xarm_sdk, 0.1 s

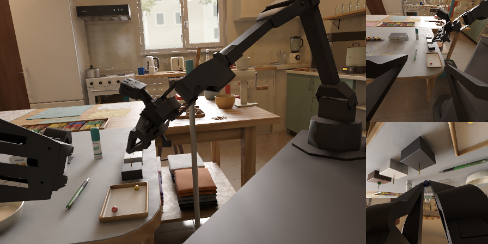R 434 -51 81, 72 21 -67, -38 91 -12, 11. L 258 232 198, 59 -73 -34, -80 -56 -21, 66. Camera -43 345 288, 60 -76 -24, -79 -61 -6
right.set_servo_cartesian([434.0, -51.5, 81.2, -169.4, 47.3, -149.4])
right.set_gripper_position(144)
left.set_servo_cartesian([258.2, 231.6, 197.8, -149.2, -66.4, -84.0])
left.set_gripper_position(850)

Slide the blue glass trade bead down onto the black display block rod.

right.set_servo_cartesian([434.2, -51.9, 80.1, -169.3, 46.8, -148.8])
right.set_gripper_position(105)
left.set_servo_cartesian([258.3, 231.5, 198.0, -149.1, -66.4, -84.0])
